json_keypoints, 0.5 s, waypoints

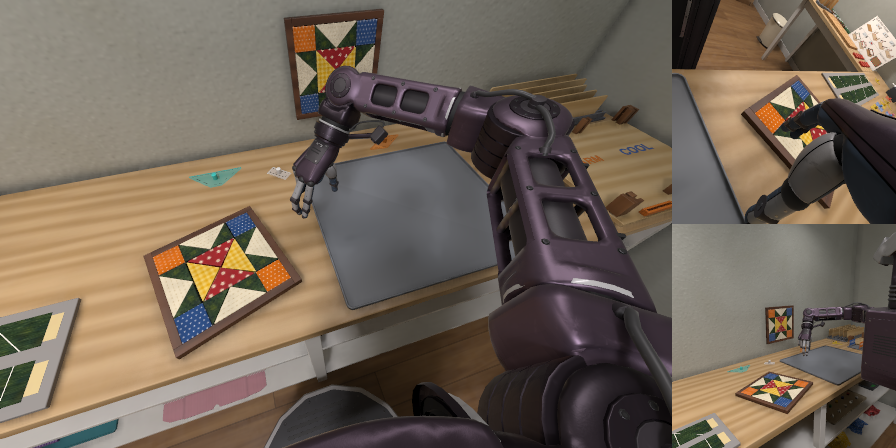R 487 -100 127, -1 0 -100, -50 86 1, 80, tips 13 -7 104, 20 86 106, 5 86 105, -8 34 55, -18 33 50. Base. Head -17 52. Camera 124 -24 513, 59 -18 -78, -29 -96 0
{"arm": {"points": [488.1, -100.2, 246.6, 512.3, -143.2, 126.4, 461.9, -56.9, 126.9], "thumb": [12.9, -6.7, 104.1], "index": [20.0, 85.6, 105.5], "middle": [5.5, 86.0, 105.2], "ring": [-8.3, 34.1, 55.3], "little": [-17.6, 33.1, 50.0]}, "base": [0.0, 0.0, 0.000], "head": [-0.299, 0.900]}

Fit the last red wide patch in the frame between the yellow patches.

{"done": true}
